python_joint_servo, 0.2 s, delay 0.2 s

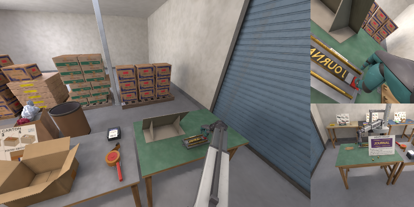R joints 49 87 165 31 -64 -58, 582 -472 47, 0 0 -100, 100 2 0, 14, tips 16 24 122, 15 71 123, 6 36 86, -8 31 77, -18 32 68. Torso joints 582. Base. Camera 40 145 786, 83 -23 -51, -27 -96 0
arm.servo_j([0.857, 1.517, 0.165, 0.534, -1.123, -1.013])
arm.gripper.move(0.014)
arm.move_thumb(0.016, 0.024, 0.122)
arm.move_index(0.015, 0.071, 0.123)
arm.move_middle(0.006, 0.036, 0.086)
arm.move_ring(-0.008, 0.031, 0.077)
arm.move_little(-0.018, 0.032, 0.068)
torso.move(0.582)
base.move(0.000, 0.000, 0.000)

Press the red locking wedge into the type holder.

arm.servo_j([0.857, 1.503, 0.166, 0.537, -1.112, -1.019])
arm.gripper.move(0.015)
arm.move_thumb(0.015, 0.024, 0.122)
arm.move_ring(-0.009, 0.031, 0.077)
arm.move_little(-0.018, 0.032, 0.071)
